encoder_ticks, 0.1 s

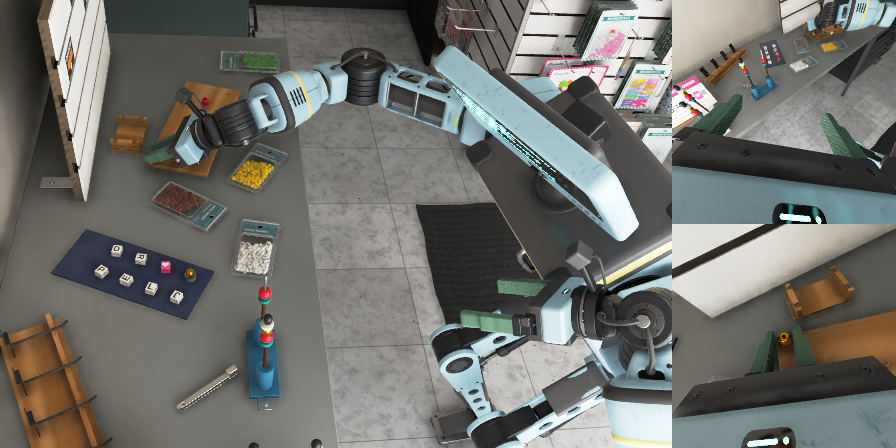R joints 121 52 -84 79 -142 60 66, 764 -462 829, 74 -36 -57, -44 -90 -1, 24. L joints 114 62 -15 142 102 -84 17, 378 191 1072, 60 -62 -50, -79 -53 -30, 110. Torso joints 233. Base. Camera 830 684 1832, -27 -64 -72, -95 28 11
3428,2641,1093,2942,432,2730,2797,24,3346,2748,1883,3658,3214,1091,2240,110,233,0,0,2048

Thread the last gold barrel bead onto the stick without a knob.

3424,2641,1094,2937,433,2723,2800,24,3346,2749,1883,3658,3214,1091,2240,110,233,0,0,2048
